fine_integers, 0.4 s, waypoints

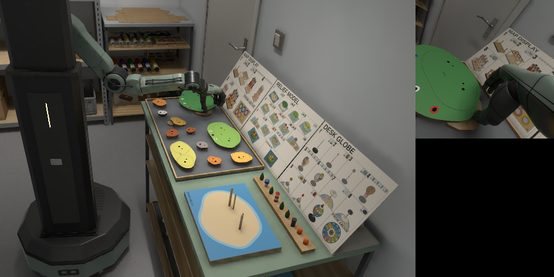R 108 -712 51, 15 -18 -97, 63 -74 24, 60, tips 19 16 149, 27 96 150, 5 96 150, -16 97 145. Base. Camera -1519 -403 904, 83 -16 -54, -13 -99 8
10777,-71166,5073,27332,10012,1181,6026,1911,1636,14861,2711,9592,14992,533,9551,14966,-1605,9666,14546,0,0,0

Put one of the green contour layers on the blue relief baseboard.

13583,-70422,5001,27323,10013,1212,5982,1928,1647,14900,2709,9585,14917,530,9527,14991,-1607,9648,14544,6,0,-1
